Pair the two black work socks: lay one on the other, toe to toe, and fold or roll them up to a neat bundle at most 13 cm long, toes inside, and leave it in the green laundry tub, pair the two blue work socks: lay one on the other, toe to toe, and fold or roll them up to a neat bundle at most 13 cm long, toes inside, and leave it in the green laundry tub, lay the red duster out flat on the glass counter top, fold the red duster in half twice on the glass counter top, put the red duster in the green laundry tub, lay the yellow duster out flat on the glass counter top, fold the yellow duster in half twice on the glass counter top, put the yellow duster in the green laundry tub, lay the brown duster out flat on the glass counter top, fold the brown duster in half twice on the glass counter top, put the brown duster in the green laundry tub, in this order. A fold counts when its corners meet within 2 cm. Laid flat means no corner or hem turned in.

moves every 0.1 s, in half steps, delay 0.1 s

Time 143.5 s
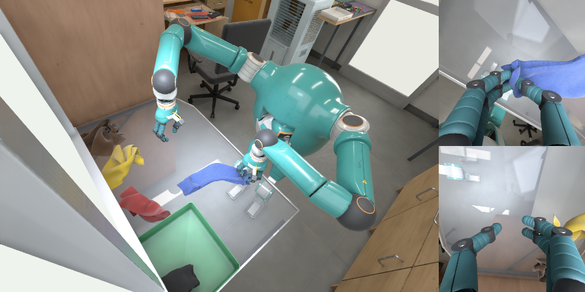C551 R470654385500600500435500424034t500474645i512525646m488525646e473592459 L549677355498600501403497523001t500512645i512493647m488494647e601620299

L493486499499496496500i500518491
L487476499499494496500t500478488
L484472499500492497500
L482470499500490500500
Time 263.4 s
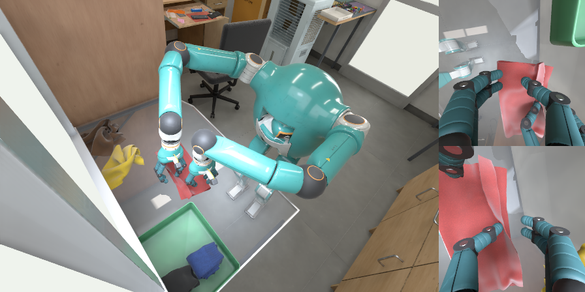C551 R474675350498597476413486452030t500476646i512523647m488523647e473604436 L505669343500600501411500455030t500524646i512477647m488477646e576615316

R520502463 L531476497500532511500
R524500456 L533476496500532508500
R525500455 L531474497500530508500
R522500455e520498455 L533474498501530510500
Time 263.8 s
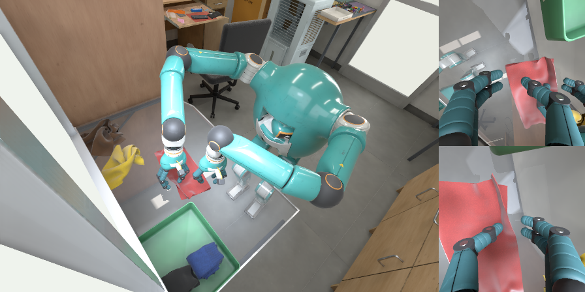C551 R478676343498597476413486452030t500476646i512523647m488523647e475605430 L510664342493600501403494475030t500524646i512477647m488477646e582614311

R520500458 L533476498500530511500
R517498460 L531476497500532511500e540490477
R517498463 L531476497501532510500e541488479
R513496465 L531476497500530508500
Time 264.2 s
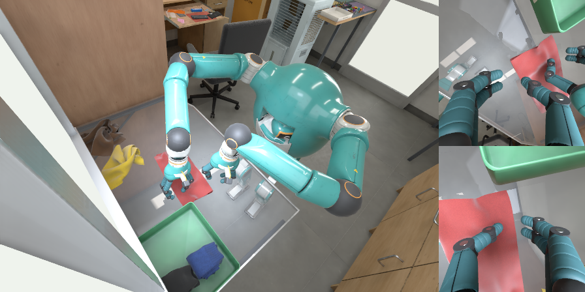C551 R482675334498597476413486452030t500476646i512523647m488523647e480605421 L517659342485599504401486498030t500524646i512477647m488477646e591612305

R507492465 L530478498500528508500
R498478470 L518486499500518506500
R493466482
R489460506 L500500500
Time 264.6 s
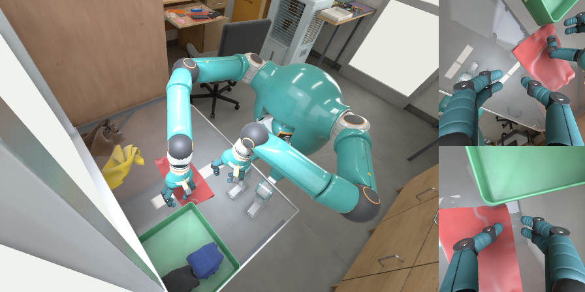C551 R484673327498597476413486452030t500476646i512523647m488523647e483606414 L522654341480598507404479517030t500524646i512477647m488477646e598611302

R485462527
R482464538
R483464540
R483464540
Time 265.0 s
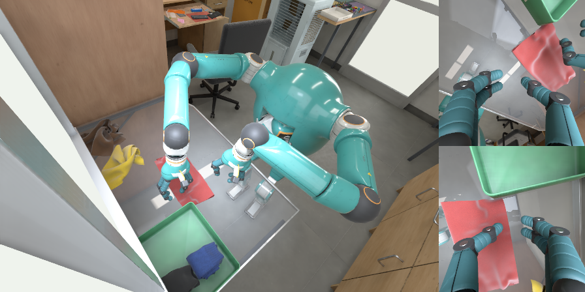C551 R481665331498597476413486452030t500476646i512523647m488523647e481602419 L522654341481598507404480517030t500524646i512477647m488477646e598611302

R482464538
R482464538e490476538
R483466537
R492480523
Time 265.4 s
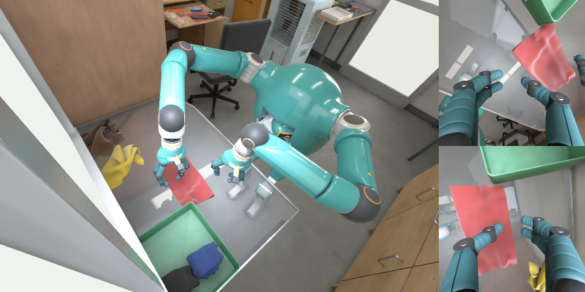C551 R477657339498597476413486452030t500476646i512523647m488523647e478597428 L522654341481598507404480517030t500524646i512477647m488477646e598611302

R497494508
R500500500
hold
R500500503 Lt500503499i500497500m500497500
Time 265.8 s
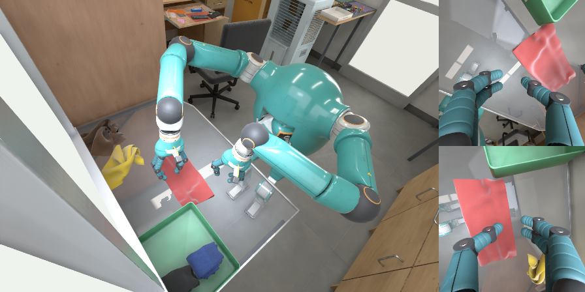C551 R476654342498597476413486452030t500476646i512523647m488523647e478596431 L522654341481598507403480517030t500524646i512477647m488477646e598611302

R493494521500498497500
R486490540500496492500
R482488550500496489500 L494502503t500501500
R482488550500496489500 L487502504500502500500
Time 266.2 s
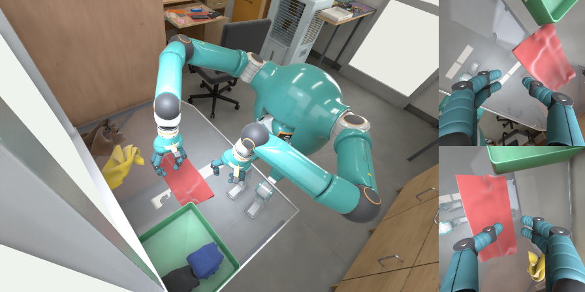C551 R475653346501597476414488451030t500476646i512523647m488523647e476596435 L522654341481598507404480517036t500527645i512474647m488474646e598611302

R482486550499496490500 L477506506497512497500
R482488550499496490500 L469508509496524496500
R482488550500496489500e494494545 L460510511494530494500
R482488550501496490500e496496541 L453510513494530494500
